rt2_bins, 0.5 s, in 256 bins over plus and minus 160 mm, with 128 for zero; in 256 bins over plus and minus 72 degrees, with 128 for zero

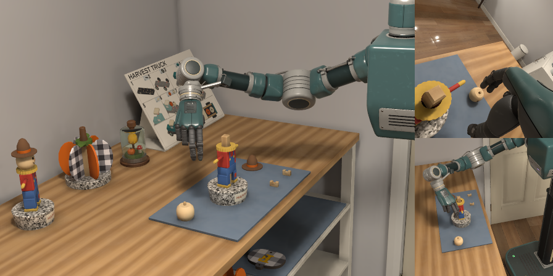R 585 9 173, -1 -1 -100, -36 93 0, 68, tips 15 5 125, 24 88 125, 6 88 125, -10 40 66, -22 39 59. Base. Camera -115 1485 816, 39 -85 -35, -92 -40 -5

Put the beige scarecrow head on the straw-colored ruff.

0 133 189 73 128 128 137 85 128 131 128 128 126 128 128 127 128 128 128 128 128 128 128 128 128 128
